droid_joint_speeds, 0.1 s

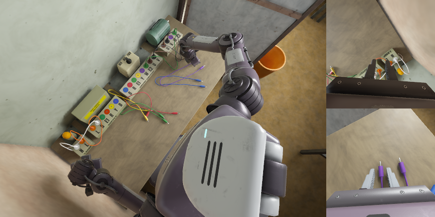R joints 35 57 -76 54 -57 -31 21, 323 -597 837, -23 -45 -86, -90 44 1, 30. L joints -17 1 2 129 9 -100 -54, 386 248 1050, 21 0 -98, 68 71 15, 24. Torso joints 927. Base. Camera 173 60 1939, 11 -23 -97, -80 -59 5

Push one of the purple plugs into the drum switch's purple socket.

[-0.03, 0.05, 0.00, 0.11, 0.05, -0.03, 0.06, 1.00, 0.00, 0.00, 0.00, 0.00, 0.00, 0.00, 0.00, 0.78, 0.000, 0.000, 0.000, 0.00]
